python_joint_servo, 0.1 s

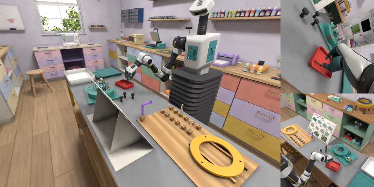R joints 15 15 127 6 -91 -14, 480 -313 68, 15 -32 -94, 97 24 7, 5, tips 15 33 125, 15 61 126, 7 44 74, -10 40 66, -22 39 60. Torso joints 270. Base. Camera 1018 657 504, -50 -73 -46, -83 56 1
arm.servo_j([0.264, 0.261, 2.211, 0.101, -1.595, -0.242])
arm.gripper.move(0.005)
arm.move_thumb(0.015, 0.033, 0.125)
arm.move_index(0.015, 0.061, 0.126)
arm.move_middle(0.007, 0.044, 0.074)
arm.move_ring(-0.010, 0.040, 0.066)
arm.move_little(-0.022, 0.039, 0.060)
torso.move(0.270)
base.move(0.000, 0.000, 0.000)

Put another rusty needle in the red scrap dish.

arm.servo_j([0.395, 0.270, 2.214, 0.152, -1.727, -0.242])
arm.move_middle(0.006, 0.043, 0.074)
arm.move_little(-0.021, 0.039, 0.060)
